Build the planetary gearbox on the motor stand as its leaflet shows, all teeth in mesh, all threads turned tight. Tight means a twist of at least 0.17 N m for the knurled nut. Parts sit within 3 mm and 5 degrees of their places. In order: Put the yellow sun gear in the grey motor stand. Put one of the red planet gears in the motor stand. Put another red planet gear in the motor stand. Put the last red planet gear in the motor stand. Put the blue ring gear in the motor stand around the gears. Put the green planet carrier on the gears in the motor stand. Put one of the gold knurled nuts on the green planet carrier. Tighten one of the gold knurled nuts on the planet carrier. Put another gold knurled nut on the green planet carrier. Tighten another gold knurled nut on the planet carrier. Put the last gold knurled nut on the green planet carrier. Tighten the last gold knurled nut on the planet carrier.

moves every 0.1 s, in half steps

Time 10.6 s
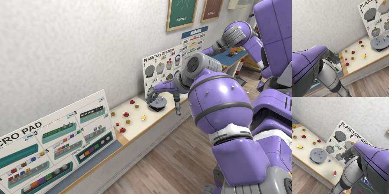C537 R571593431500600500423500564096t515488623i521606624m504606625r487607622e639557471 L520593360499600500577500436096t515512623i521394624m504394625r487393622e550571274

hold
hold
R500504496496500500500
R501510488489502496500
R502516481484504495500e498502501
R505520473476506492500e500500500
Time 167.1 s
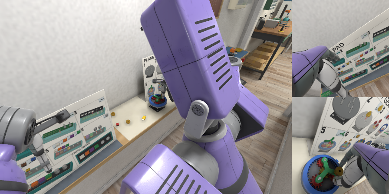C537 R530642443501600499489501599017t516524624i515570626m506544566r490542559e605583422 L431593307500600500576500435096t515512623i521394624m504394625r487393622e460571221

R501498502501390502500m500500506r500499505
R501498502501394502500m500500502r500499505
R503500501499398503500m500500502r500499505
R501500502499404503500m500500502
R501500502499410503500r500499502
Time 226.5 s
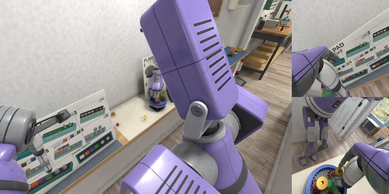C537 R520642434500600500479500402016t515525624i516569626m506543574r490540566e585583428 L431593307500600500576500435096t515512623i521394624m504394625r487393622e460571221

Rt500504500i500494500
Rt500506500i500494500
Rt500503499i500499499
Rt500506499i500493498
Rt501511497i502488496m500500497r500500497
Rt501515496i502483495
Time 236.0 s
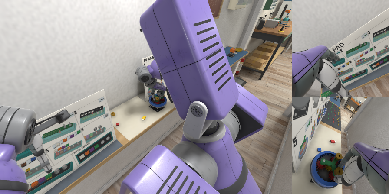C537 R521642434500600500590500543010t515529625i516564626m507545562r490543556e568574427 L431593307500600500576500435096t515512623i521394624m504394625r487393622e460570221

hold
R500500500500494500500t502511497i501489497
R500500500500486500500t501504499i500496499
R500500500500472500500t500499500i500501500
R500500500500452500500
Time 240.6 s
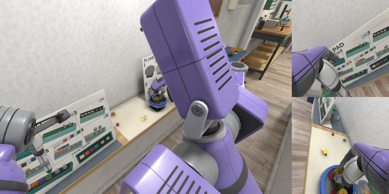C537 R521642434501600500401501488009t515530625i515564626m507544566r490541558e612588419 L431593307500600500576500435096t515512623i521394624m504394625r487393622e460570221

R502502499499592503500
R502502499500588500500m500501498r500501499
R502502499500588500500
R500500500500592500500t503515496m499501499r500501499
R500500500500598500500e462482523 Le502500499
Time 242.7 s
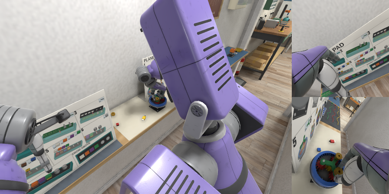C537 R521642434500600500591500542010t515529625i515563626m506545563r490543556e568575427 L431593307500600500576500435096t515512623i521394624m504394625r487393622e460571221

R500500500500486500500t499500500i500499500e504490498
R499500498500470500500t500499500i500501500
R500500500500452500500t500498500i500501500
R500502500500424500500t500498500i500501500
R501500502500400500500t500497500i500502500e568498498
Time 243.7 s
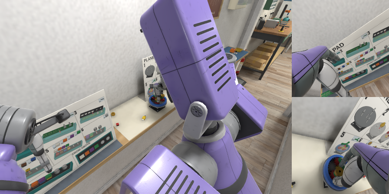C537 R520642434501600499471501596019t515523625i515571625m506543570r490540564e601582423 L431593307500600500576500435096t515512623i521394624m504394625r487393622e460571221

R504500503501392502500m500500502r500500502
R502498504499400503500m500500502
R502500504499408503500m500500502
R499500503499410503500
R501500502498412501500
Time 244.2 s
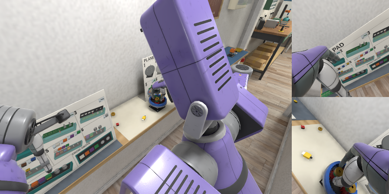C537 R521643434501600501406501535018t515523625i515570625m506543574r490540566e617590416 L431593307500600500576500435096t515512623i521394624m504394625r487393622e460571221

R501500502498412501500
R499500503498410501500
R499500503498408501500e452478528
R498500501500402500500
R498500501500394500500e418474536
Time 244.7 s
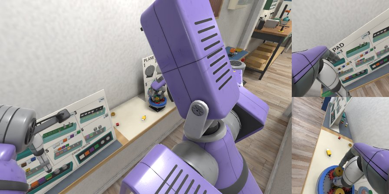C537 R521642435500600500408500461018t515523625i515570625m506543574r490540566e608586421 L431593307499600500576500435096t515512623i521394624m504394625r487393622e460571221

R498500501500388500500
R498500501500384500500e395478532
R499502498499400498500
R500498500499444498500
hold
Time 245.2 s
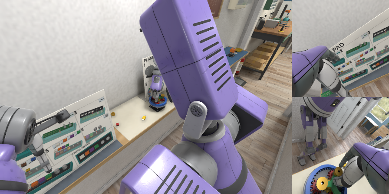C537 R520642434500600499478499402018t515523625i515570625m506543574r490540566e586582428 L431594307500600500576500435096t515512623i521394624m504394625r487393622e460571221

hold
hold
Rt500506500i500495500
Rt500507500
Ri500495500
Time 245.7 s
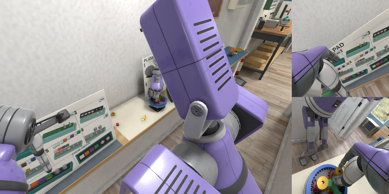C537 R521642435500600499479499402013t515528625i515567626m506543574r490540566e585582428 L431593307500600500576500435096t515512623i521394624m504394625r487393622e460571221

Rt500506500i500495500
Rt500504499i500497499
Rt500509497i501491497m500500498r500500499
Rt501514495i502487496m500500497r500500497
Rt501515495i502486496
R500500500500516500500i502486496m500500497r500500497
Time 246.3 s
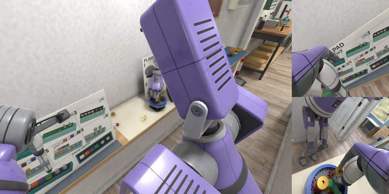C537 R520643435500600500478500403009t515530624i515565625m506543572r490540563e585582428 L431593307500600500576500435096t515512623i521394624m504394625r487393622e460571221

R502500499500558500500m500500497r500500497
R502500499502594499500m500500497e589508481
R502498499501608502500t502515496m500500497r500500497
R500500500501608502500
R500500500500604500500m500500497r500501497
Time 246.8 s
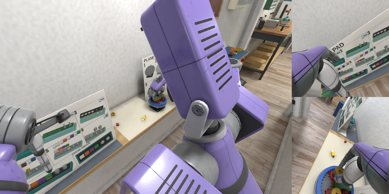C537 R521643434501600500412501453009t514530624i515565625m506543567r490541559e605585422 L431593307500600500576500435096t515512623i521394624m504394625r487393622e460571221

R500498500499602503500
R500500500499594503500m500500497r500501498
R500500500500588500500
R499500498500588500500m500501498r500501499
R499500498500588500500
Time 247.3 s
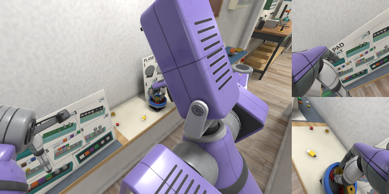C537 R521643434501600500407501536009t514530624i515565625m507544564r490542556e617590416 L431593307500600500576500435096t515512623i521394624m504394625r487393622e460571221

R500500500500590500500
R500500500500594500500
R500500500500600500500
R500500500502602499500e415466540 Le502500499
R500500500501610497500
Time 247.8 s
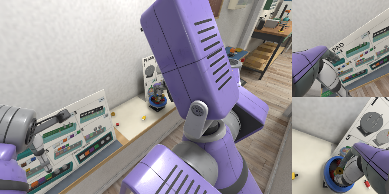C537 R521643434499600499460500592009t514531624i515565625m507544563r490542556e606586422 L431593307499600500576500435096t515512623i521394624m504394625r487393622e460571221

R500500500501612497500e380462537
R500500500501612497500e379466526
R500500500500612496500
R500500500498612496500t504515496m500501499r499501499e400484509
R500500500498610496500e412470499 Le500502500
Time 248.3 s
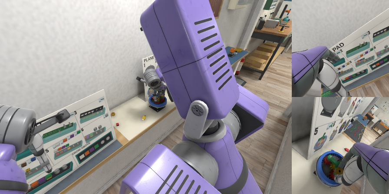C537 R520643434499600500565501576009t514530624i515565625m507545563r490543556e578579428 L431593307499600500576500435096t515512623i521394624m504394625r487393622e460570221

R502500499498604496500e427458492
R502498499499572498500
R500498500499530498500
hold
hold
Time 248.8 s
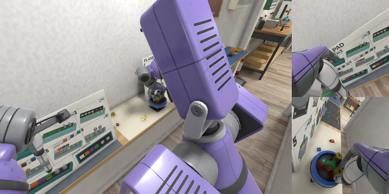C537 R520643434500600500591500542010t515530625i515564625m507545562r489543555e568574427 L431593307500600500576500435096t515512623i521394624m504394625r487393622e460571221

R500500500500494500500t502512496i502489497
R500500500500486500500t501505499i501496499
R500500500500470500500t500499500i500501500e513488498
R500500500500452500500t500499500
R502500499500428500500t499498500i500501500
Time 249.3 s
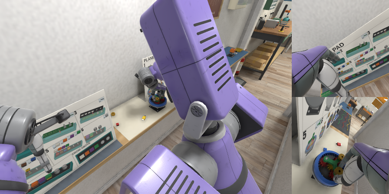C537 R520643434500600500575500566013t516528625i515567625m507545562r489543555e570572427 L431593307500600500576500435096t515512623i521394624m504394625r487393622e460571221

R502500499500408500500t499498500i500502500
R502500499500398500500t499496500i500504500e579506497
R500500500500394500500e598528494
R500500500500396500500t500496500i500501500m500499504r500498504
R500500500501396502500t500498500m500499506r500499505
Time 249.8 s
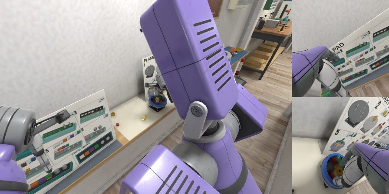C537 R520643434501600500491500600019t515524625i515570625m507545564r489542557e592578426 L431593307500600500576500435096t515512623i521394624m504394625r487393622e460571221

R500498500499396503500r501499505
R503500501498394501500m500500506r501499506
R503500501499398503500m500501504
R501500502499404503500m500500502r500499504
R499500503499408503500m500500502
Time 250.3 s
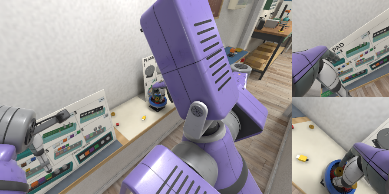C537 R521643434501600500414501551019t515523625i515570625m507545571r490541565e616589417 L431593307500600500576500435096t515512623i521394624m504394625r487393622e460571221

R499500503499414503500r500499502
R501500502498414501500t500501500
R501498502498414501500m500500502
R498498501499418503500
R498500501499446503500
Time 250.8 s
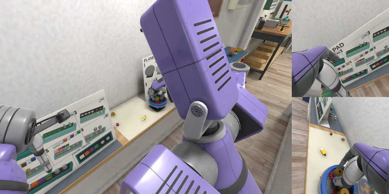C537 R521642434500600500402500478018t515524625i515570625m507544574r490540566e614589418 L431593307500600500576500435096t515512623i521394624m504394625r487393622e460571221

R498500501
hold
hold
hold
R499500503
hold
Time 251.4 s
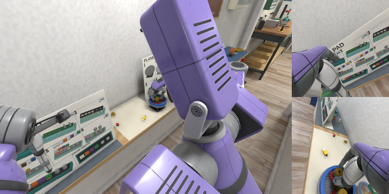C537 R520642434500600500403500475018t515524625i515570625m507544574r490540566e612588419 L431593307500600500576500435096t515512623i521394624m504394625r487393622e460571221

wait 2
Rt500506500i500495500
hold
Rt500506500i500495500
Rt500501500i500495500
Rt500505499i500496499
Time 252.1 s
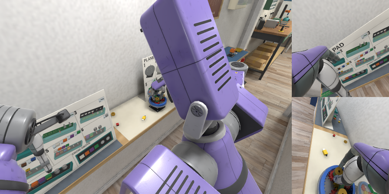C537 R521642435500600500403500475012t515528625i515566626m507544574r490540566e612588419 L431593307500600500576500435096t515512623i521394624m504394625r487393622e460571221

Rt501511497i502490497m500499498r500501498
Rt502518494i503484494m500500497r500500497
Rt502518494i503484495
R500500500500520500500t501518494i502483494m500500497r500500497
R500500500499554498500i502483495m500500497r500500497
R501500497500578500500t502518495m500500497
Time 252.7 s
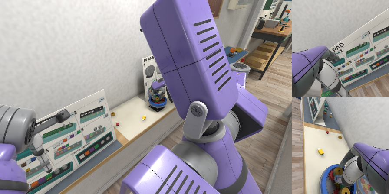C537 R521643435501600499400501500009t514530624i515564625m507544569r490540561e614589417 L431593307500600500576500435096t515512623i521394624m504394625r487393622e460571221

R501500497500586500500m500500497r500500497
R500500500500586500500
R500502500500588500500t505518494m500500497r500501497
R500500500500594500500
R500500500500596500500m500500497r500501498e449476532
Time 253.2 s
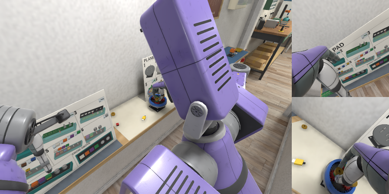C537 R521643434500600499433500574009t512531624i515564625m507544565r490541558e615589417 L431593307500600500576500435096t515512623i521394624m504394625r487393622e460571221

R500500500502570499500
R500500500502532499500t507517495m500501498r500501499
hold
hold
R500500500500494500500t508516495i502485495r500501499
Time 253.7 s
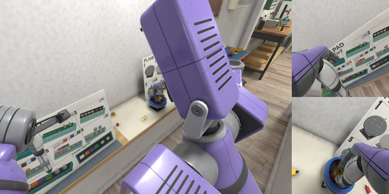C537 R520643434500600500450500587009t512530624i516564625m507545563r490542557e608586421 L431593307500600500576500435096t515512623i521394624m504394625r487393622e460570221

R500500500500486500500t504507498i501493498
R500500500500472500500t499500500i500501500r500499500
R500500500499456498500t499499500i500501500r500499501
R500500500500446500500t499499500i500502500
R499500498498440501500t500498500i500502500
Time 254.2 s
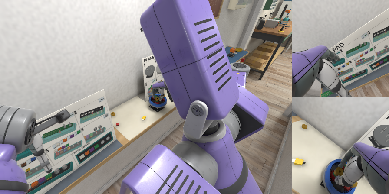C537 R520643434500600500426500567013t511528624i516566626m507545563r490542557e614589417 L431593307500600500576500435096t515512623i521394624m504394625r487393622e460570221

R500500500498438501500t500496500i500503500
R500500500501442502500t502496500i500504500m500499505r500499504
R500500500501464502500t503497500i500502500m500498507r500499505
R500500500500486500500m499498507r500499506
Rm499500506r500499505
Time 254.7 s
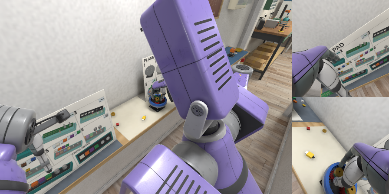C537 R520642434500600500406500533018t514524624i516570626m506543570r490541562e617590415 L431593307500600500576500435096t515512623i521394624m504394625r487393622e460570221

Rt501500500i499500500m499500505r500500504
Rt501503500i499497500r500500503
Rt501505500i500494500
hold
Rt500504500i500493500
